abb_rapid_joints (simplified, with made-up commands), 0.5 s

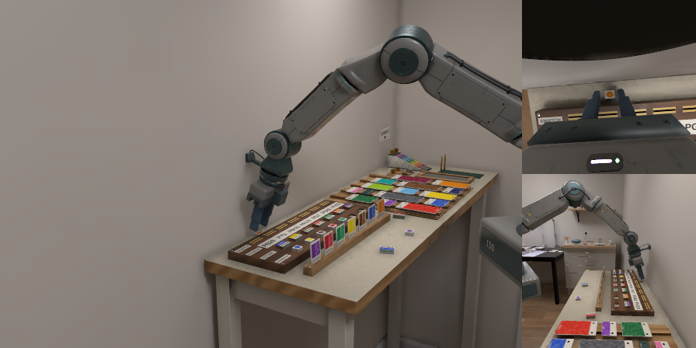R joints 13 52 -20 83 21 29 1, 656 -300 17, 26 -21 -94, -64 -76 0, 32. Torso joints 546. Base. Camera 756 1027 491, -8 -96 -25, -100 9 -2
MoveAbsJ [12.5,51.8,-19.9,83.4,20.7,29.1,0.9], v10, fine, tool0;
g_MoveTo 31.6;
Set_torso [546.2];
Set_base [0.0,0.0,0.0];

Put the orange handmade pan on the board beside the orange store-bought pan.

MoveAbsJ [12.8,52.4,-19.6,83.4,20.9,28.2,0.7], v10, fine, tool0;
